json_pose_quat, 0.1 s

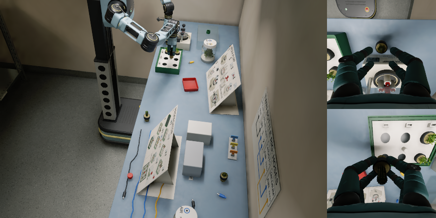R 414 -52 165, 0 0 -100, 0 100 0, 18, tips 19 -16 130, 19 18 130, -19 19 130, -19 -17 131. L 339 293 109, 1 0 -100, -1 100 0, 36, tips 18 26 131, 19 -26 131, -19 -26 131, -19 26 131. Base. Camera 599 -1849 1425, -9 69 -71, 99 15 2
{"right": {"position": [0.414, -0.052, 0.165], "rotation": [0.002, 0.002, -1.000, 0.002], "gripper": 0.018, "thumb": [0.019, -0.016, 0.130], "index": [0.019, 0.018, 0.130], "middle": [-0.019, 0.019, 0.130], "ring": [-0.019, -0.017, 0.131]}, "left": {"position": [0.339, 0.293, 0.109], "rotation": [0.003, -0.004, 1.000, 0.000], "gripper": 0.036, "thumb": [0.018, 0.026, 0.131], "index": [0.019, -0.026, 0.131], "middle": [-0.019, -0.026, 0.131], "ring": [-0.019, 0.026, 0.131]}, "base": [0.000, 0.000, 0.000]}

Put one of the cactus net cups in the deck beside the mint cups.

{"right": {"position": [0.433, 0.014, 0.157], "rotation": [-0.001, 0.002, -1.000, 0.000], "gripper": 0.004, "thumb": [0.019, -0.008, 0.127], "index": [0.019, 0.004, 0.125], "middle": [-0.019, 0.005, 0.125], "ring": [-0.019, -0.002, 0.125]}, "left": {"position": [0.338, 0.293, 0.109]}}
